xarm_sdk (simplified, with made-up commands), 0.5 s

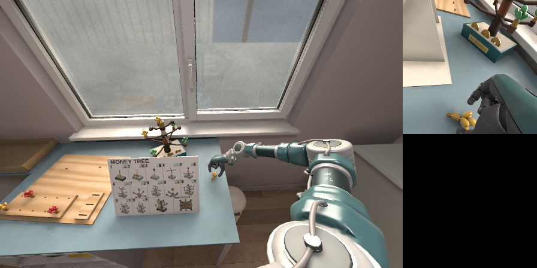R 475 -338 950, -15 26 -96, 88 48 -1, 26, tips 15 18 125, 15 75 126, 6 44 74, -10 40 66, -22 39 60. Base. Head -30 40. Camera 126 -49 1617, 66 -38 -64, -50 -87 0
arm.set_servo_cartesian([475.1, -338.1, 949.9, -179.6, -17.2, 118.4])
arm.set_gripper_position(232)
arm.move_thumb(14.5, 18.2, 124.5)
arm.move_index(15.1, 75.1, 125.8)
arm.move_middle(6.5, 43.7, 73.9)
arm.move_ring(-9.8, 40.2, 65.8)
arm.move_little(-21.6, 39.1, 59.6)
base.move(0.0, 0.0, 0.0)
head.move(-30.0, 39.9)

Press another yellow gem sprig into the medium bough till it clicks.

arm.set_servo_cartesian([479.4, -344.3, 949.7, -179.4, -37.0, 118.7])
arm.set_gripper_position(230)
arm.move_thumb(14.6, 18.2, 124.6)
arm.move_index(15.1, 75.0, 125.7)
arm.move_middle(6.5, 43.7, 73.4)
arm.move_ring(-9.9, 40.2, 65.4)
arm.move_little(-21.4, 39.1, 59.6)
base.move(0.0, -0.1, 0.0)
